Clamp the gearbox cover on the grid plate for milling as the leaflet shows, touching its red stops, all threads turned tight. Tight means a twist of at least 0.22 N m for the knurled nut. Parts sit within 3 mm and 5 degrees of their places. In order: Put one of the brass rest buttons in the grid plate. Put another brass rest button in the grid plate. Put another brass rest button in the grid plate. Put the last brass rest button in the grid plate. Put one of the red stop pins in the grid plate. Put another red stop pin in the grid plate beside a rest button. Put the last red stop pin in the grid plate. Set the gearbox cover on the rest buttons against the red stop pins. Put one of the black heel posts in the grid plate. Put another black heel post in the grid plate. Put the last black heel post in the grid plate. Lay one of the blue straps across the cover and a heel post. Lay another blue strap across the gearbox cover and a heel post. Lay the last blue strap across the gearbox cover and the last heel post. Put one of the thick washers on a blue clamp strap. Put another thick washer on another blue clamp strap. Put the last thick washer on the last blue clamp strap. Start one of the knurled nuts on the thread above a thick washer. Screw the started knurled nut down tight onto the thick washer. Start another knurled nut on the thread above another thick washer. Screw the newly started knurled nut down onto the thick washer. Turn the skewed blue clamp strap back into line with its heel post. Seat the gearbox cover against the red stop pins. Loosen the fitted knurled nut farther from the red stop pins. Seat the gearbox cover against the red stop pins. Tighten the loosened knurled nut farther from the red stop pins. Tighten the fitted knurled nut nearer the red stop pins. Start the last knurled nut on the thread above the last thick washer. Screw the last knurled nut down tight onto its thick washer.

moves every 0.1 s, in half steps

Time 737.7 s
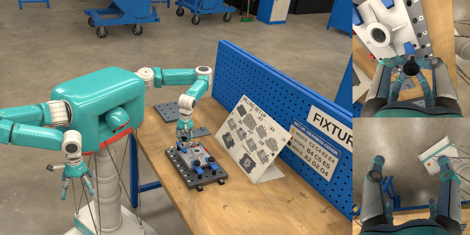C532 R409729481499600500548500588126t500427623i572500623m500572623r428500623e341655472 L517739582500600500432501426028t500521623i521500623m500480622r480500623e541681650

L498504498
hold
hold
L499504504
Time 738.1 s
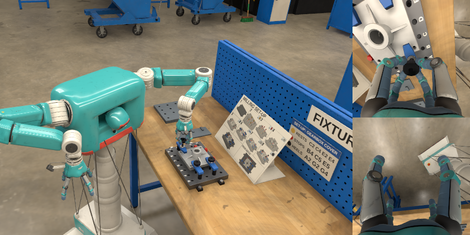C532 R409729481499600500548500588126t500427623i572500623m500572623r428500623e341655472 L517739582501600501433501426028t500521623i521500623m500480622r480500623e541681649

L497512507
L497516507
L498514502
L500512500
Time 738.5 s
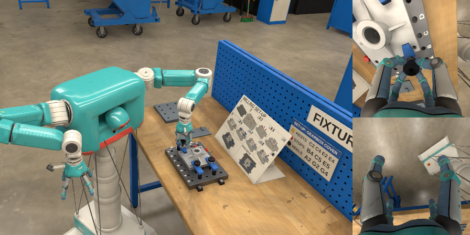C532 R409729481499600500548500588126t500427623i572500623m500572623r428500623e341655472 L517743583500600501433501426028t500521623i521500623m500480622r480500623e541683650

L500510500
L498506500
L498504502500508500500
L500502502500540500500e500494500
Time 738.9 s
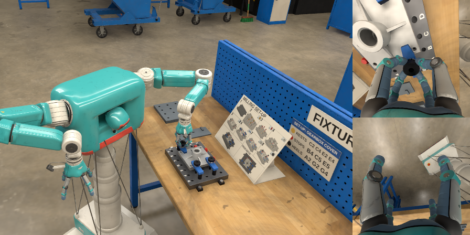C532 R409729481499600500548500588126t500427623i572500623m500572623r428500623e341655472 L517745582500600500431501427028t500521623i521500623m500480622r480500623e541684650

L500502502500574500500
L500502502500592500500
L500502502500596500500
L500502502500598500500
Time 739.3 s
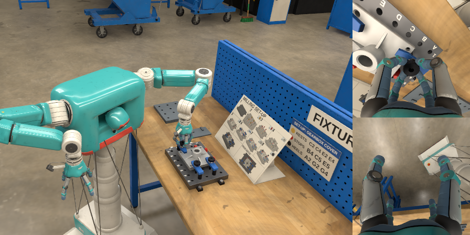C532 R409729481499600500548500588126t500427623i572500623m500572623r428500623e341655472 L517745582500600500402500480027t500521623i521500623m500480622r480500622e541683650

L500500502500598500500
L500500502500596500500
L500502502502596500500
L498500502502596500500e501492496
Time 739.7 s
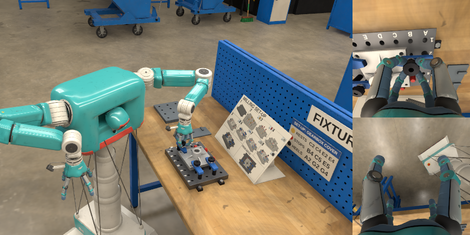C532 R409729481499600500548500588126t500427623i572500623m500572623r428500623e341655472 L517745582500600500413500549027t500521623i521500623m500480622r480500622e541684650

Re500500500 L498500502500596500500
L500500502500596500500
L500500502500598500500
L498500502502596500500
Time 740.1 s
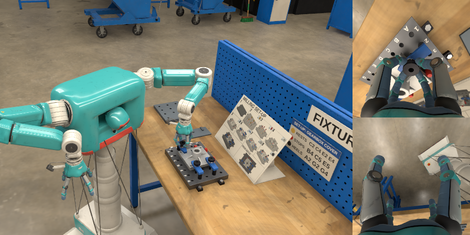C532 R409729481499600500548500588126t500427623i572500623m500572623r428500623e341655472 L517745582500600500458500591027t500521623i521500623m500480622r480500622e541682650

L498500502502588500500
L500500502500556500500
L500500502500522500500
hold
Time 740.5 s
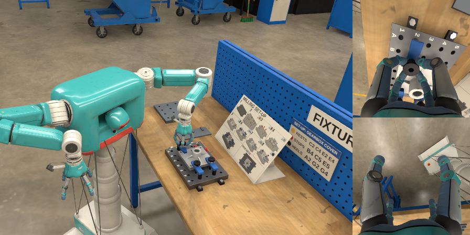C532 R409729481499600500548500588126t500427623i572500623m500572623r428500623e341655472 L517745582500600500509500600028t500521623i521500623m500480622r480500622e541682649

hold
Lt500490496i485501493m501514494r514501494
Lt500497499i495500498m500505498r505500498
Lt500501500i501500500m500499500r499500500
Lt500502500i502500500m500498500r498500500
Lt500503500i503500500m500497500r497500500
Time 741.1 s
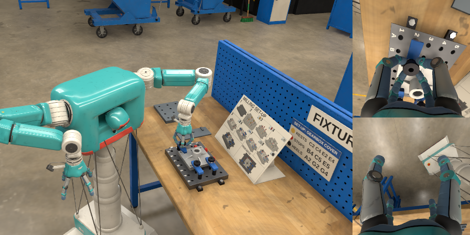C532 R409729481499600500548500588126t500427623i572500623m500572623r428500623e341655472 L517745582500600500509500600031t500522623i523500623m500478623r478500623e541682649

hold
L498498502i502500500m500498500r498500500
Li501500500
L498496500t500501500i501500500r498500500
L498492500i501500500m500499500
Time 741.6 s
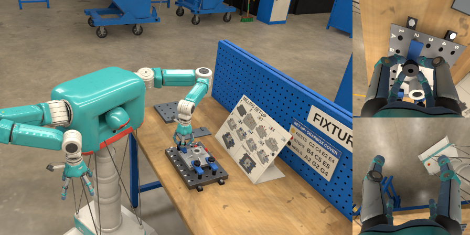C532 R409729481499600500548500588126t500427623i572500623m500572623r428500623e341655472 L517745583500600500509500600036t500525623i525500623m500475623r476500623e541682649

L498488500t500501500
L498484500t500501500
L498480502m500499500
L498480502r499500500
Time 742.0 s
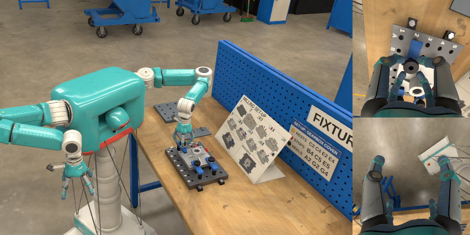C532 R409729481499600500548500588126t500427623i572500623m500572623r428500623e341655472 L517742583500600501509499600038t500526623i526500623m500475623r475500623e541681650

L497482503
hold
hold
hold
